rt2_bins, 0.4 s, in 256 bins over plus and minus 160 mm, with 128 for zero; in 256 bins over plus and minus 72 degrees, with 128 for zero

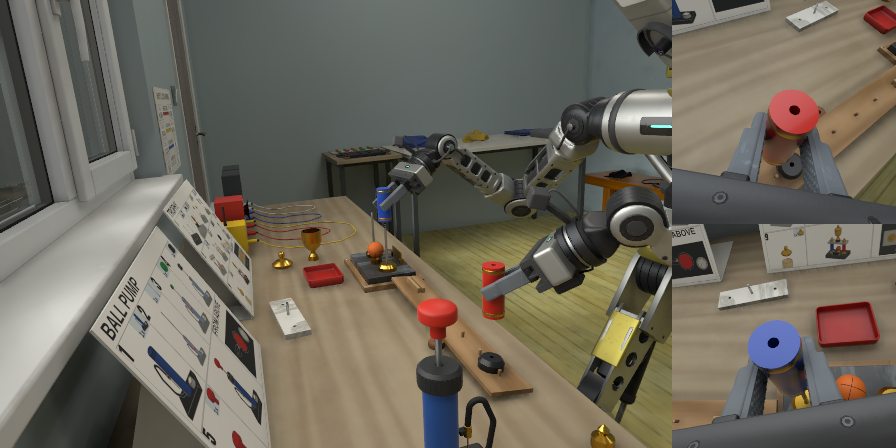R 447 -458 200, 82 -2 -57, -4 -100 -1, 29. L 526 32 169, 45 -69 -58, -84 -54 0, 29. Base. Camera 994 579 463, -37 -90 -25, -91 40 -8

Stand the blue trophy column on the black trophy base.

0 127 126 113 128 129 127 255 128 128 128 128 128 128 211 128 128 128
